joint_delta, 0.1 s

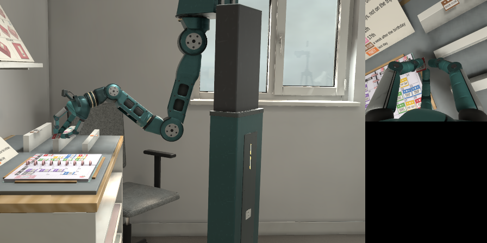R joints -37 7 122 21 -58 140, 455 319 955, 52 33 -79, -22 -84 -50, 15, tips 0 -16 152, 12 7 151, -14 8 151. Torso joints 666. Base. Camera -799 1478 1205, 52 -84 -12, -85 -53 2

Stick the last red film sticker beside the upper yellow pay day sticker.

R426493503415508601501t500500500i500500500m500500500 B500500500
